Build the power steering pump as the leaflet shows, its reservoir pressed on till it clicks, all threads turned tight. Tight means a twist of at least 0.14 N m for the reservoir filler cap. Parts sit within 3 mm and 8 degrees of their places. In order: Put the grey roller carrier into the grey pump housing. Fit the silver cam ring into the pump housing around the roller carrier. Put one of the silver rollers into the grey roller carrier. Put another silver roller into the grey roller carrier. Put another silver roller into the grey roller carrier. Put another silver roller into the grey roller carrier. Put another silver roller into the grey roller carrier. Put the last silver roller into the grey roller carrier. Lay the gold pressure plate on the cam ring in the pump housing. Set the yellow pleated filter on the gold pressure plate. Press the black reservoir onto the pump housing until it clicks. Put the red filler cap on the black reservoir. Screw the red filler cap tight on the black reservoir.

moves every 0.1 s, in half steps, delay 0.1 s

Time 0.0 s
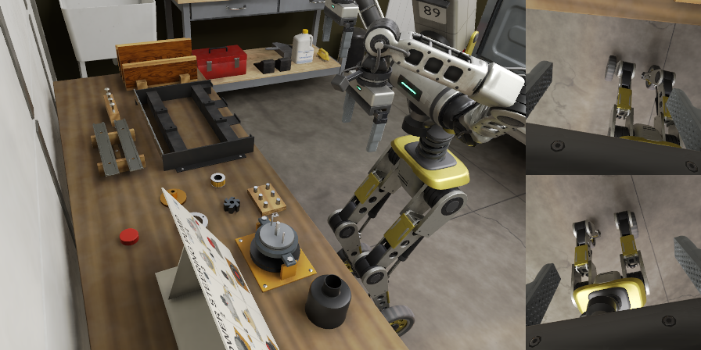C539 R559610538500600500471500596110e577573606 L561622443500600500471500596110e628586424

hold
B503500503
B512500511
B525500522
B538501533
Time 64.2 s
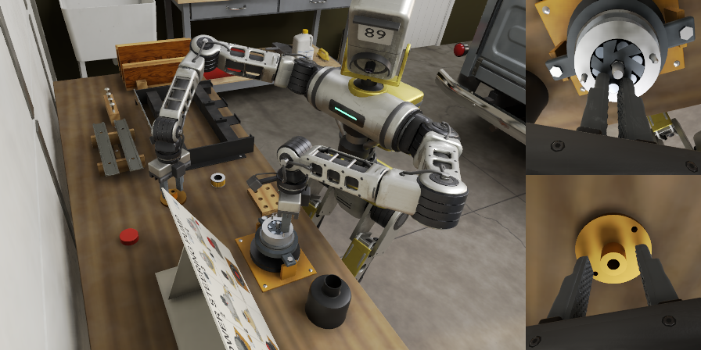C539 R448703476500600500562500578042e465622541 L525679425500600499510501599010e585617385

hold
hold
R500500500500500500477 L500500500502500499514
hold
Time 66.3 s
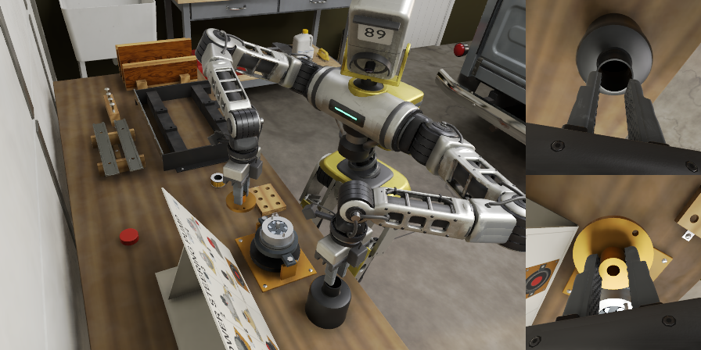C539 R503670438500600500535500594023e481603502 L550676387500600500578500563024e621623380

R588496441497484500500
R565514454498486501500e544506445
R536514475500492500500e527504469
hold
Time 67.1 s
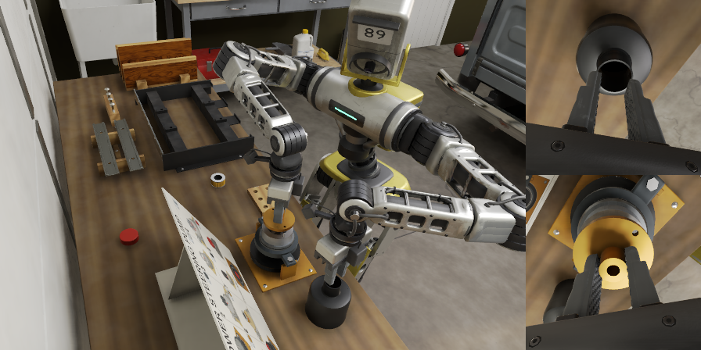C539 R521670425500600500525500597023e490604490 L549676387500600500577500563024e621623380

R498506501
R498510501
R499510498
R500508500
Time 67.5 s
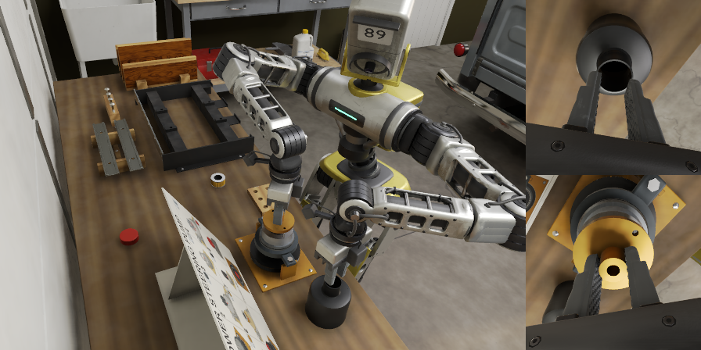C539 R521672426500600500525500597023e490605489 L549676387500600500577500563024e621623380

R500508500
R500508500
R500508500
R500508500
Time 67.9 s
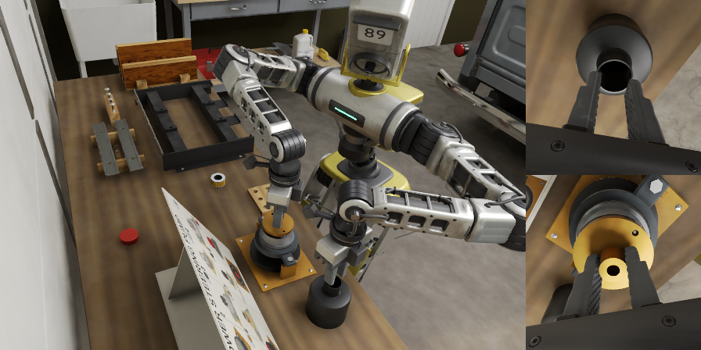C539 R521675425500600500525500597023e489606489 L549676387500600500577500563024e621623380

R500508500
R500504500
hold
hold
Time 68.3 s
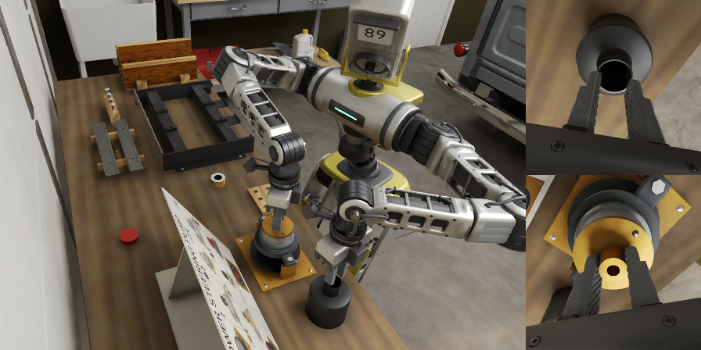C539 R521676425500600500525500597023e489607489 L549676387500600500577500563024e621623380

R500502500500500500513
hold
hold
hold
R501486502
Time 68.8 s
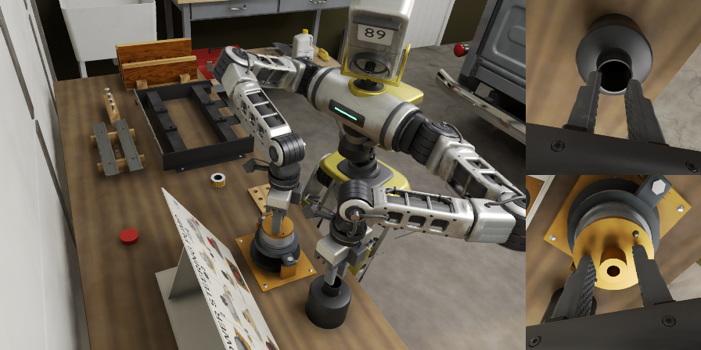C539 R521676425500600500525500597036e489607489 L549676387500600500577500563024e621623380

R500460500
R486452522500502500500
R462466564500506500500
R442492595500508500500
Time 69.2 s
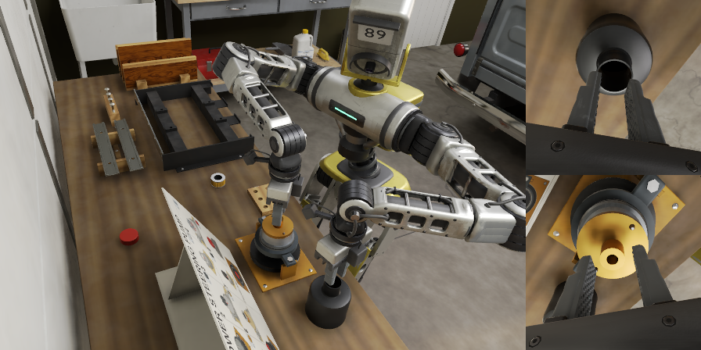C539 R517669431500600500527500596036e486602496 L550676387500600500577500563024e621623380

R438518603500510500500e443490599
R438538603502510499500
R439544601502510499500
R441548600500510500500
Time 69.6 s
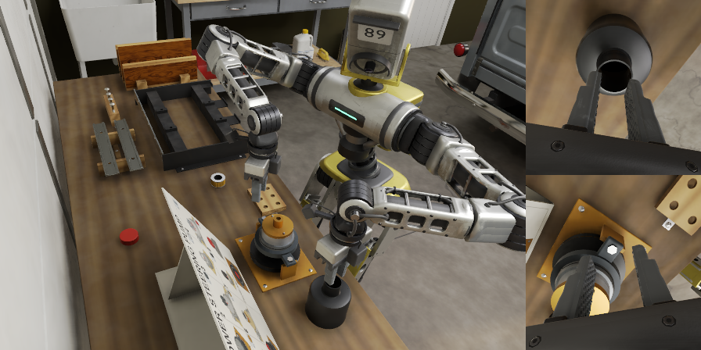C539 R505674451500600499533500595036e474603517 L550676387500600500577500563024e621623380

R443550599500510500500
R441552597503510500500e476526602
R441554597503510500500e486528602
R442552595500510500500e494532607
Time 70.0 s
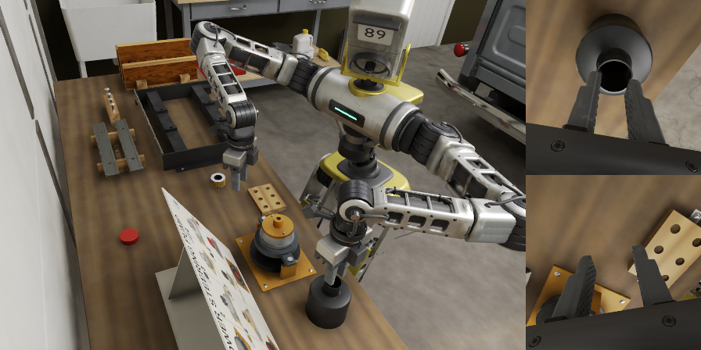C539 R492685472500600500540500592036e468609540 L549676387500600500577500563024e621623380

R444550594500510500500
R449542584500510500500
R457534572501510502500e513550584
R471522550503508500500e511540561
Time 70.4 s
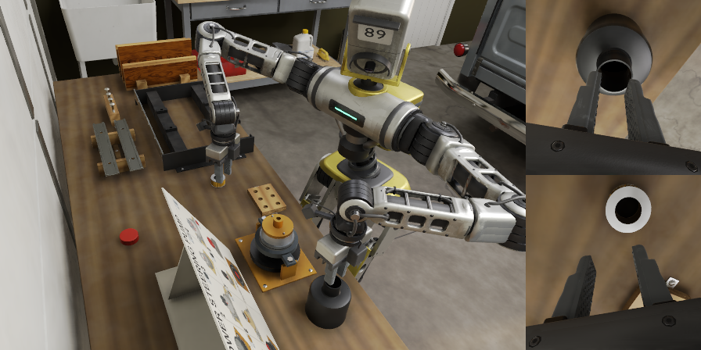C539 R481695492500600499547501588036e470619562 L549676387500600500577500563024e621623380

R487508524e506516523
hold
hold
R500500500
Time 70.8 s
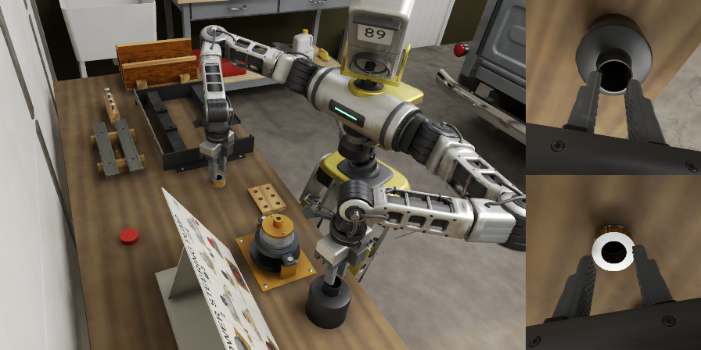C539 R479697496500600500549500587036e471621565 L550676387500600500577500563024e621623380

R498500501500500500523
hold
hold
hold
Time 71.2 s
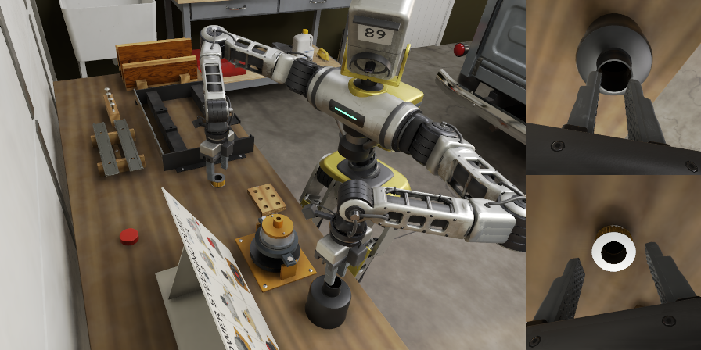C539 R478697496500600500549500587059e471621565 L549676387500600500577500563024e621623380

R500508500
R500524500
R502534499
R502532499
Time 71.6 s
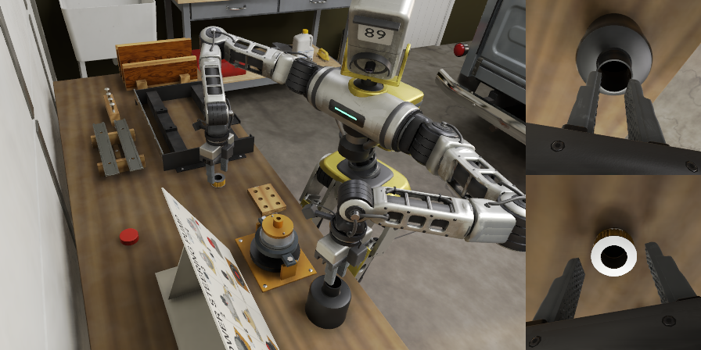C539 R478702496500600500549500587059e470622564 L549676387500600500577500563024e621623380

R500522500
hold
R500502500
hold
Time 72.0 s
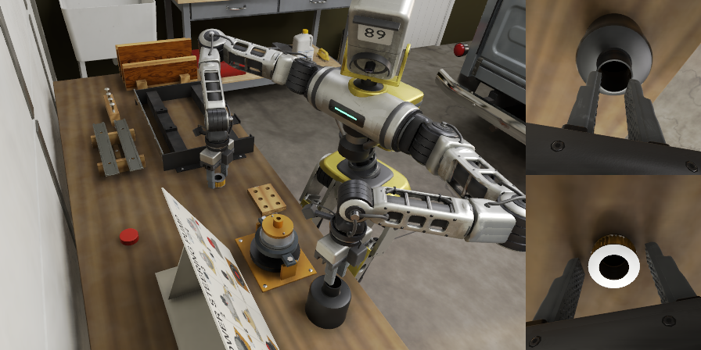C539 R478704496500600500549500587059e470623563 L549676387500600500577500563024e621623380

hold
R500500500500500500480
hold
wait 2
R500490500
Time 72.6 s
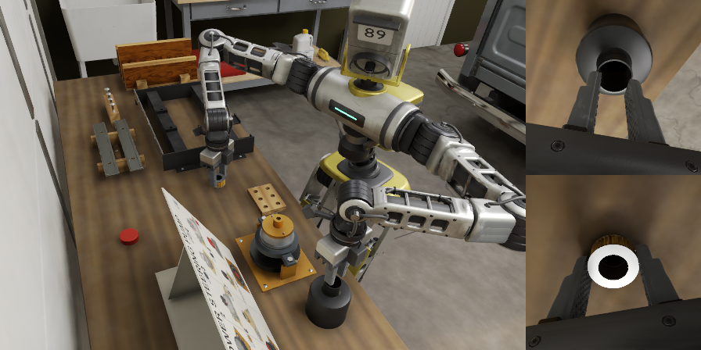C539 R478704496500600500549500587043e470623563 L549676387500600500577500563024e621623380

R500470500500500500496
R512452479
R535440441
R552436414
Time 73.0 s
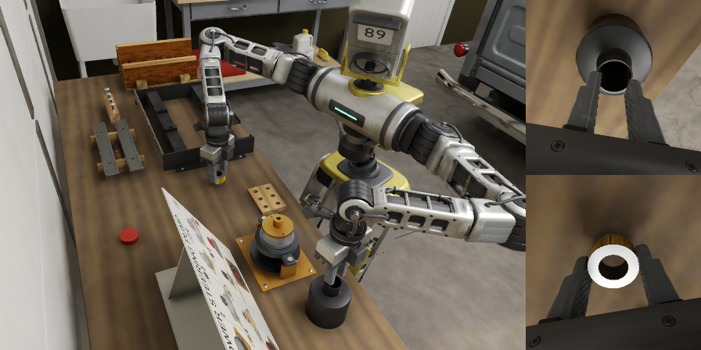C539 R482695491500600500549500587043e469620559 L549676387500600500577500563024e621623380

R557436404
R557440404
R557442404
R559444403e519458391
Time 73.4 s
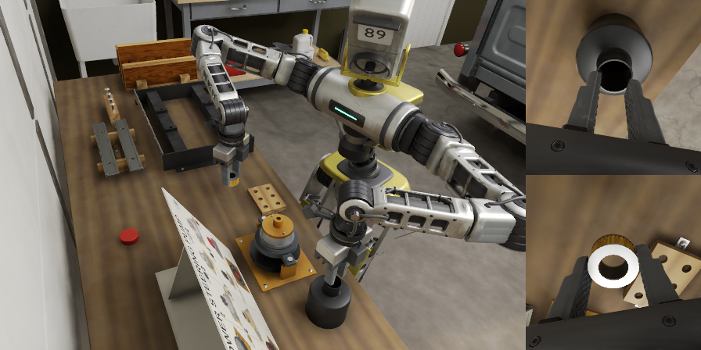C539 R494681470500600500549500587043e468611535 L549676387500600500577500563024e621623380

R560446401
R559448400
R559452400
R561460399
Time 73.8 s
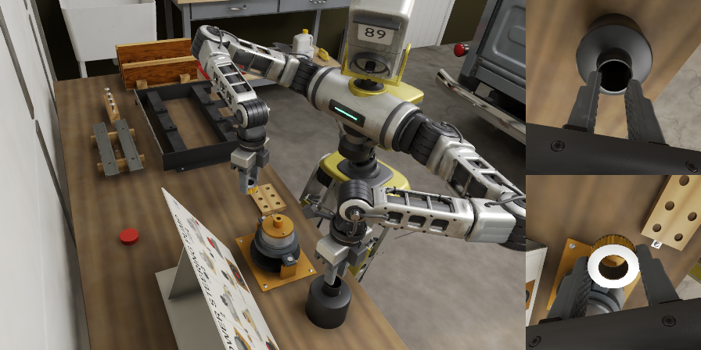C539 R507670448500600501549499587043e475604512 L549676387500600500577500563024e621623380

R562468397
R555484408e559494414
R545506425
R529516450
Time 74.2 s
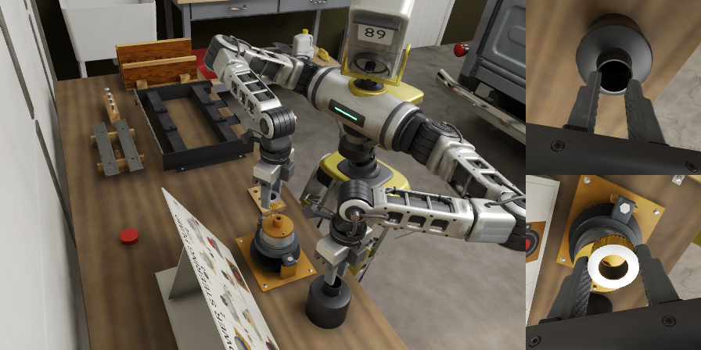C539 R518666430500600501549499587043e487603493 L550676387500600500577500563024e621623380

R511510478
hold
R498500501
hold
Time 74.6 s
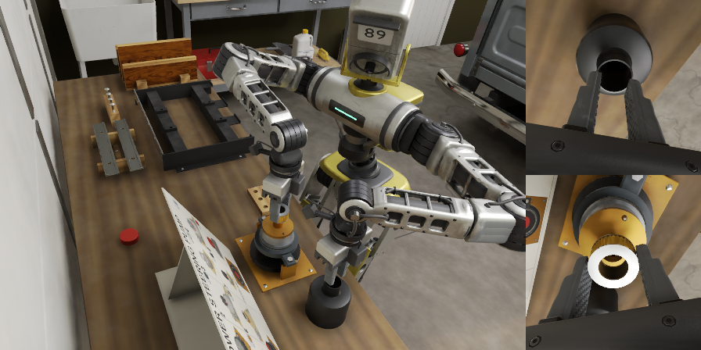C539 R521668426500600500549500587043e489605490 L549676387500600500577500563024e621623380

R500502500
R497506500
R497510500
R499512498
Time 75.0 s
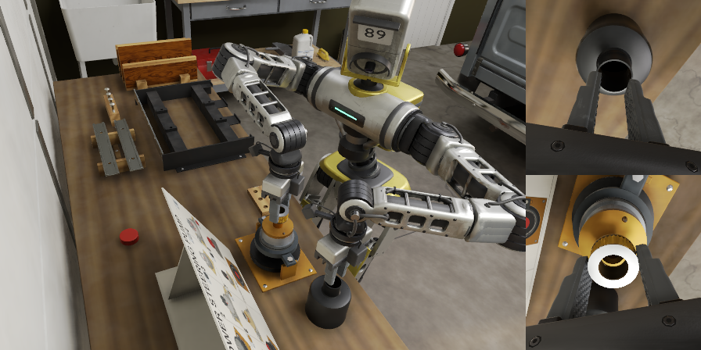C539 R520669425500600500549500587043e489605490 L549676387500600500577500563024e621623380

R500512500
R501512502
R500512500
R500512500
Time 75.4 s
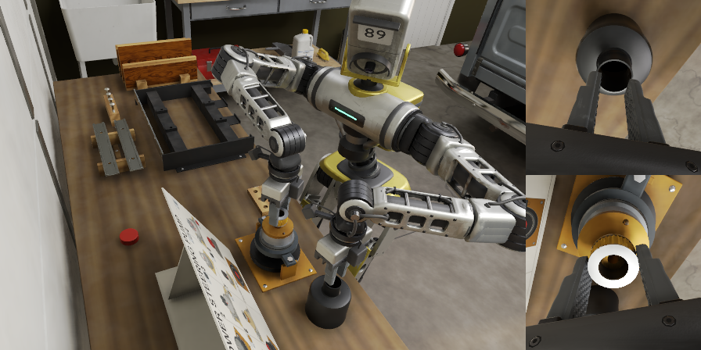C539 R520671425500600500549500587043e489606490 L549676387500600500577500563024e621623380

R500512500
R500510500
R500510500
R500512500
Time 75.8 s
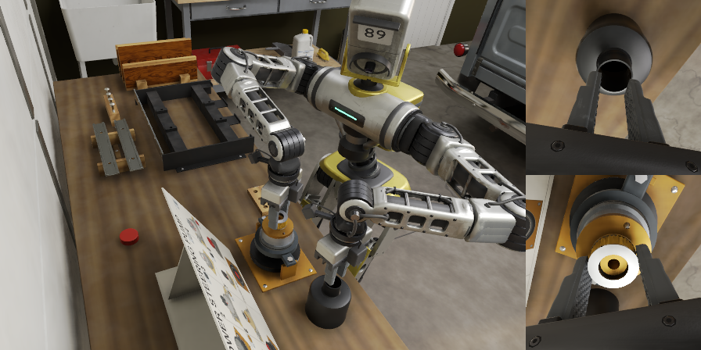C539 R520674425500600500549500587043e488608489 L549676387500600500577500563024e621623380

R500510500
hold
hold
L500500500500500500532
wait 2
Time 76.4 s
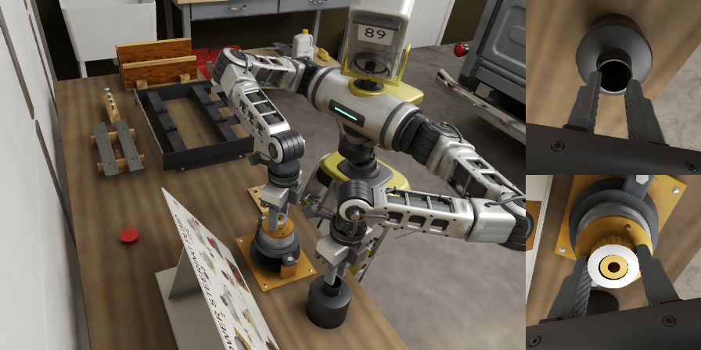C539 R520675425500600500549500587043e488608489 L549676387500600500577500563039e621623380

hold
L500512500
L501532502
L501544502
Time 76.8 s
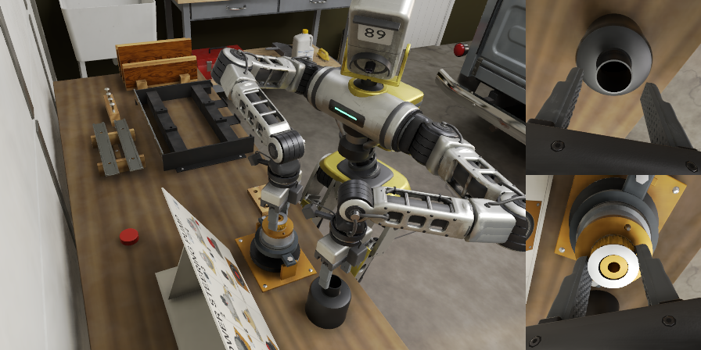C539 R520675425500600500549500587043e488608489 L550679387500600500577500563056e621624380

L500544500501500502500
L500530500
L500514500
hold
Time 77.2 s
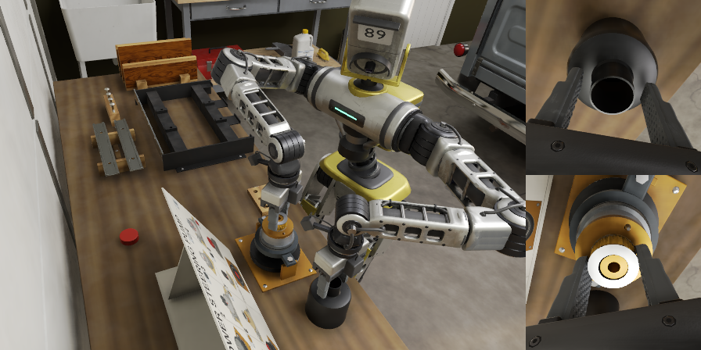C539 R520675425500600500549500587043e488608489 L550685387500600500577500563056e622626380

hold
hold
R500500500
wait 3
R500500500500500500518 L500500500500500500475
hold
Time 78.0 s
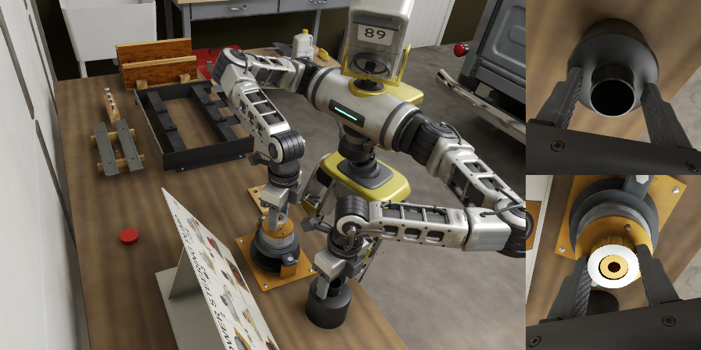C539 R520675425500600500549500587044e488608489 L550685387500600500577500563056e622626380

hold
hold
R500492500 L500492500
R501474502 L500476500500500500492
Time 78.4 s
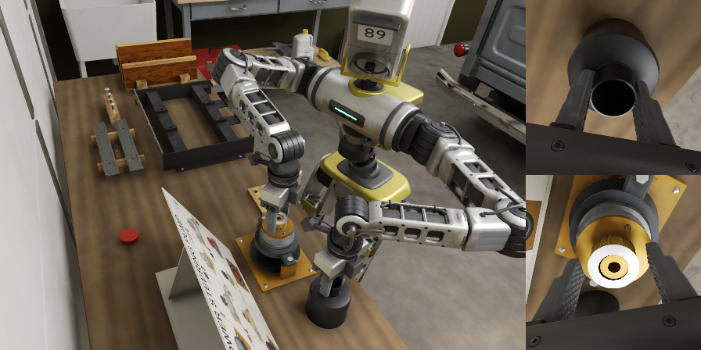C539 R520674425500600500549500587061e488608489 L550685387500600500577500563037e621626380

R486464515500496503500 L497448502
R447478547503486508500 L489414512
R413500568505478511500 L478396528
R391520564506474513500 L468396542e459452504
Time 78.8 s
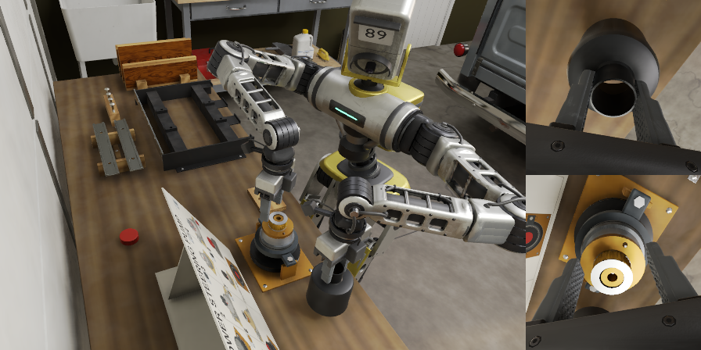C539 R507670436494600502538501592061e483605498 L546666391500600500577500563036e619621380

R384532550506474515500 L462406551e449450507
R382538537506474515500 L457416560e439452511
R380540528505474514500 L448428568e430454515
R380544521502474513500 L441440576e422456521
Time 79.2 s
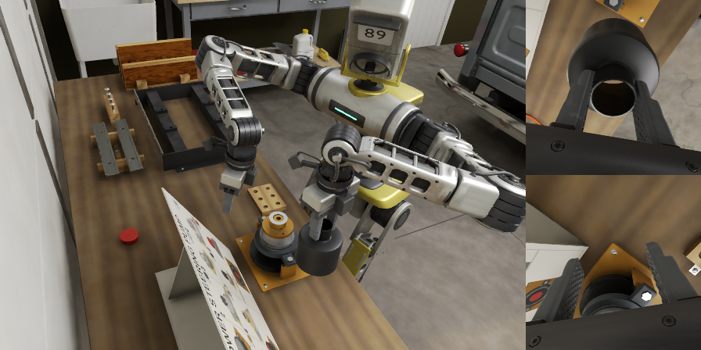C539 R485678443485599504522500598061e475609509 L538650403500600500577500563036e606610382

R378544515502474516500 L438454583e418460526
R379546509502474516500 L437474584e419468530
R379544502500474514500 L441496576e426480530
R378544497500474514500 L455520561e443496523
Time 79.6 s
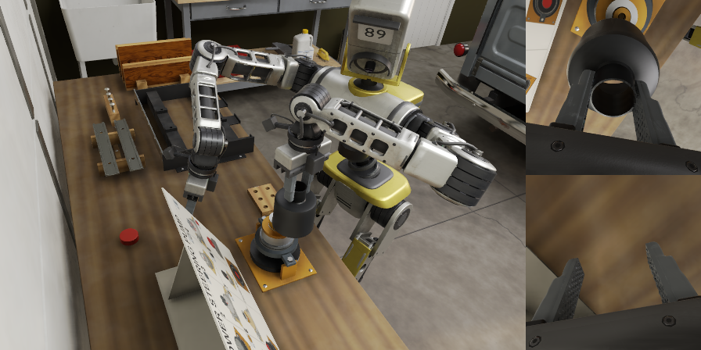C539 R458687445474596500502500600061e471615514 L525644420500600500577500563036e588603389

R380542489499474516500 L472538540e464508511
R383540477497474517500 L487548516
R393532466497474517500 L498544504
R414522458496472515500 L502524499
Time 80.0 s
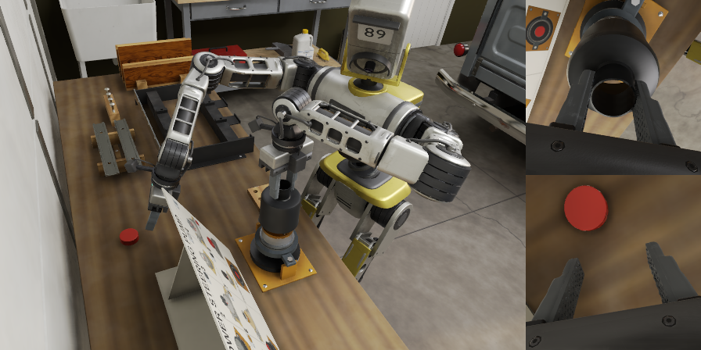C539 R431697440463592493481500598061e470624511 L521654426500600500577500563036e583607389

R443510457496476512500
R474502474
hold
R502498496498500501500
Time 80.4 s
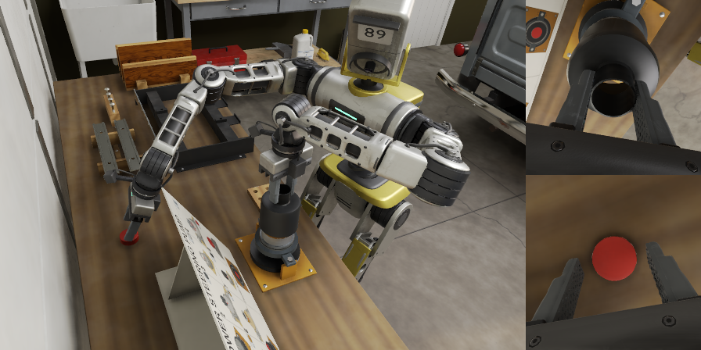C539 R425698436460591489473500596061e471628507 L521655426500600500577500563036e583607389

hold
L500500500
L499504498
R500500500 L499508498
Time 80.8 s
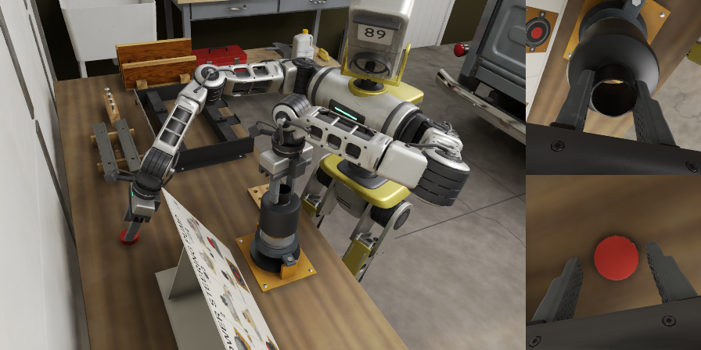C539 R425697436459591489473500596061e471628507 L521655425500600500577500563036e583607389

L500510500
L500510500
L500510500
L500510500
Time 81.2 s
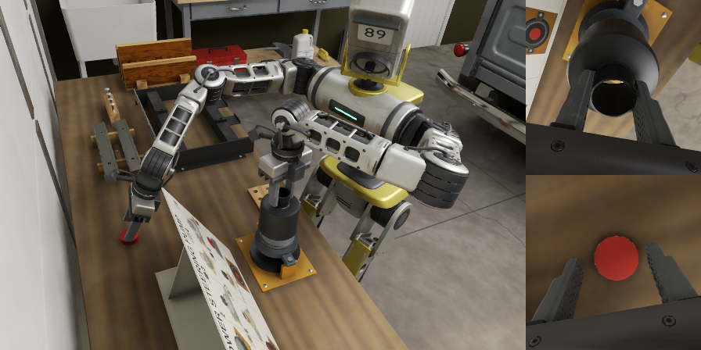C539 R425697436459591488473500596061e471628507 L521657425500600500577500563036e583608389

L500510500
L500510500
L500510500
L501508502
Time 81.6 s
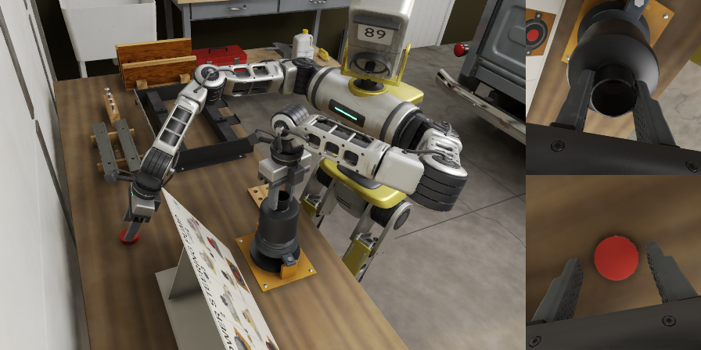C539 R425697436459591488473500596061e471628507 L521660425500600500577500563036e583610388

L501508502
L500508500
L500510500
L500510500
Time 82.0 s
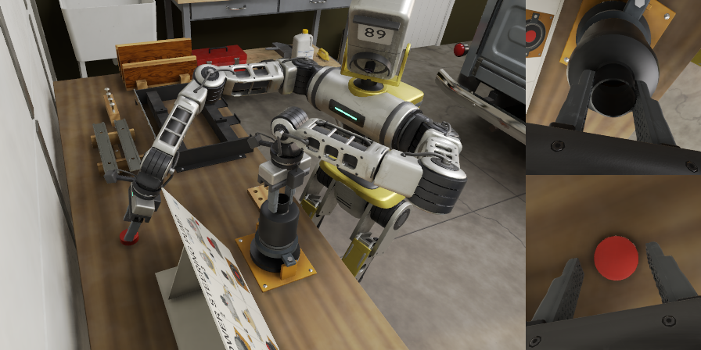C539 R425697436459591489473500596061e471628507 L521662425500600500577500563036e583611388

L500510500
L500510500
L500510500
L500508500
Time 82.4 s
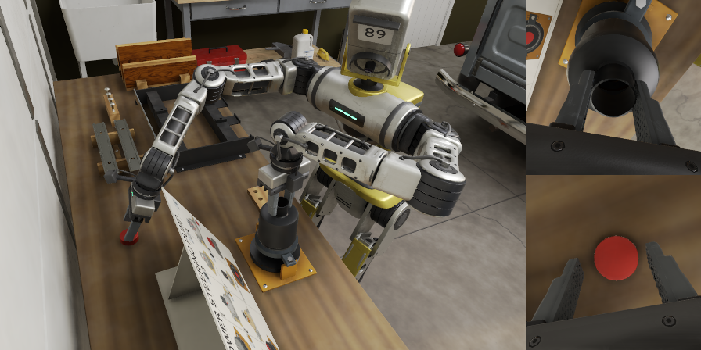C539 R425697436459591488473500596061e471628507 L521665425500600500577500563036e582612388

L500508500
L500510500
L500510500
L500510500
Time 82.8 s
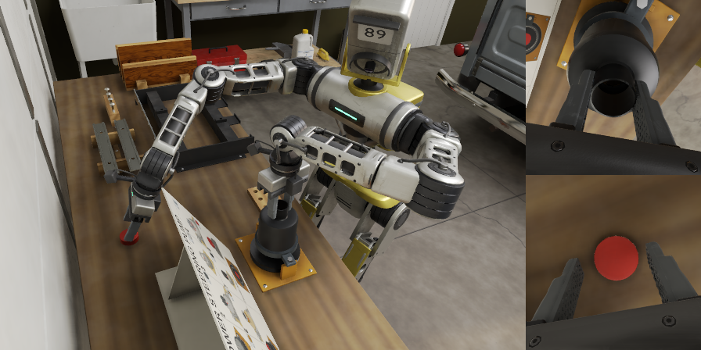C539 R425697436459591488473500596061e471628507 L521667425500600500577500563036e582613387

L500512500
L500516500e500502500
L500522500e500502500
L500526500
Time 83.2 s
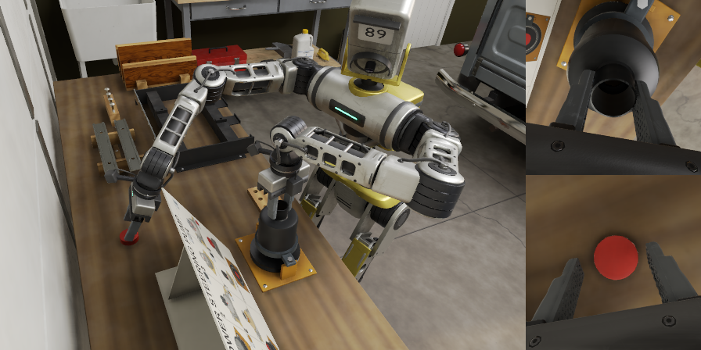C539 R426697436459591488473500596061e471628507 L521667425500600500577500563036e582612388

L500530500
L502536499
L502540499
L502540499
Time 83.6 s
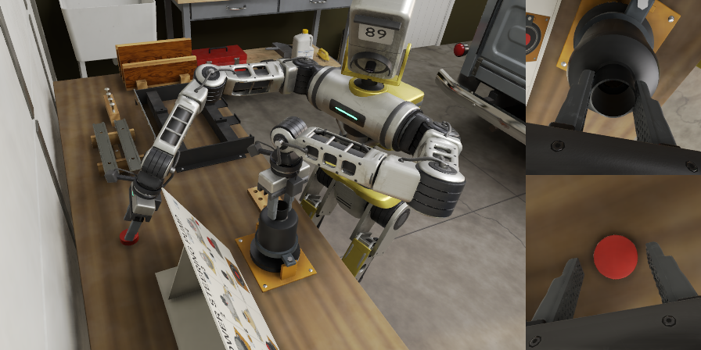C539 R426697436459591488473500596061e471628507 L521668426499600501577500564037e582613387

hold
L502528499497504500500
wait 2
L502510499
L502496499
L502494499
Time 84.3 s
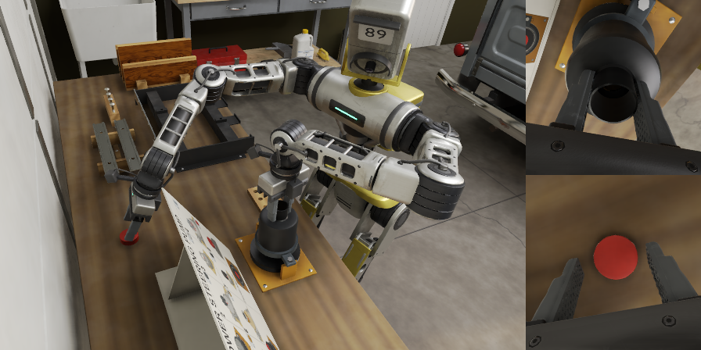C539 R425698436459591488473500596061e471628507 L521669426499600501577500564037e583614387

hold
hold
hold
hold
R499516498
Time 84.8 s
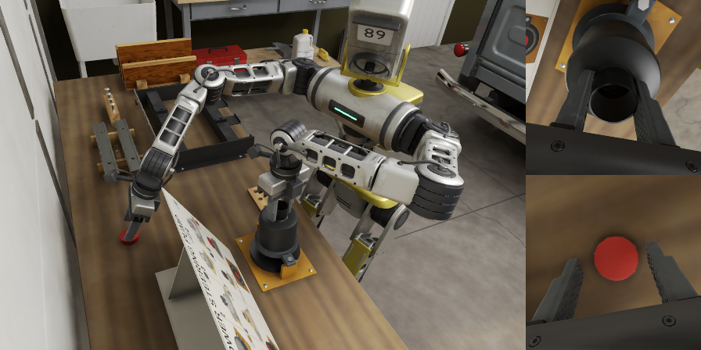C539 R425697436459591488473500596061e471628507 L521669426499600501577500564037e583613387

R496532498
R497534500
R498526501
R500514500
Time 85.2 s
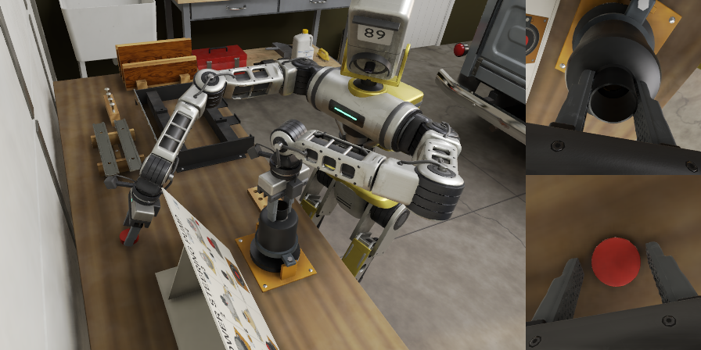C539 R425703435459591489473500596061e472631506 L521669426499600501577500564037e583613387

R500506500
hold
hold
L500498500500500500500
